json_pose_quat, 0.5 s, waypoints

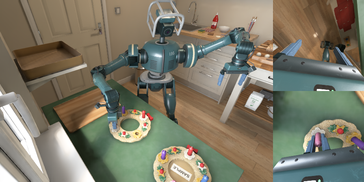R 552 -315 52, 0 0 -100, -100 -3 0, 19. L 408 349 237, 0 0 -100, 0 -100 0, 110. Base. Camera 1138 -190 705, -82 0 -58, 0 100 -1
{"right": {"position": [0.552, -0.315, 0.052], "rotation": [0.002, 0.718, -0.696, 0.000], "gripper": 0.019}, "left": {"position": [0.408, 0.349, 0.237], "rotation": [0.000, -1.000, -0.001, 0.000], "gripper": 0.110}, "base": [0.000, 0.000, 0.000]}

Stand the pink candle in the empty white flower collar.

{"right": {"position": [0.552, -0.315, 0.046], "rotation": [0.001, 0.718, -0.696, 0.001], "gripper": 0.034}, "left": {"position": [0.408, 0.349, 0.236]}}
